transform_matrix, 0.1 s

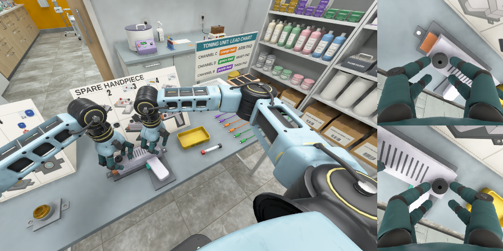R 477 -93 78, 4 3 -100, 51 -86 -1, 31, tips 18 -24 131, 19 24 131, -19 23 131, -19 -23 131. L 478 42 80, -5 -4 -100, 59 -81 0, 31, tips 19 24 131, 19 -23 131, -19 -23 131, -19 23 131. Base. Camera 125 -40 536, 61 -34 -72, -49 -87 0
right matrix: 0.861 0.508 0.038 0.477 0.507 -0.862 0.030 -0.093 0.048 -0.007 -0.999 0.078; gripper: 0.031; thumb: 0.018 -0.024 0.131; index: 0.019 0.024 0.131; middle: -0.019 0.023 0.131; ring: -0.019 -0.023 0.131
left matrix: 0.806 0.589 -0.051 0.478 0.588 -0.808 -0.041 0.042 -0.065 0.003 -0.998 0.080; gripper: 0.031; thumb: 0.019 0.024 0.131; index: 0.019 -0.023 0.131; middle: -0.019 -0.023 0.131; ring: -0.019 0.023 0.131
base: 0.000 0.000 0.000

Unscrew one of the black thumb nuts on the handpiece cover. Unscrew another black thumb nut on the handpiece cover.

right matrix: 0.994 -0.110 -0.007 0.475 -0.110 -0.994 0.005 -0.081 -0.008 -0.004 -1.000 0.079; gripper: 0.032; thumb: 0.018 -0.024 0.132; middle: -0.019 0.024 0.131
left matrix: 1.000 -0.017 -0.005 0.474 -0.017 -1.000 -0.005 0.054 -0.005 0.005 -1.000 0.079; thumb: 0.019 0.023 0.131; middle: -0.019 -0.023 0.130; ring: -0.019 0.024 0.131
